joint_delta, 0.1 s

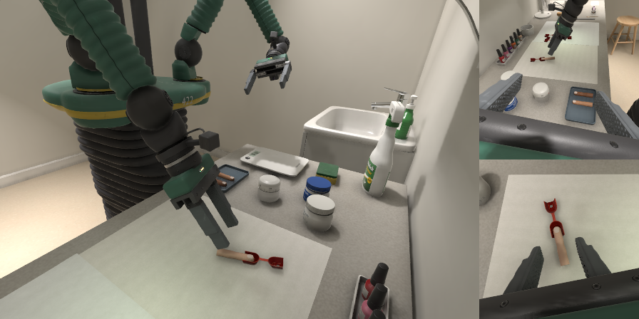R joints 50 50 32 115 21 -4 113, 551 -318 65, 51 11 -85, 22 -98 0, 51. L joints 24 23 1 122 63 73 18, 433 113 280, 15 -86 -48, -97 -3 -26, 110. Torso joints 619. Camera 730 -629 379, -41 81 -41, 88 47 4

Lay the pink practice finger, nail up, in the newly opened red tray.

R542442523547504521499509 L500500500500500499500500
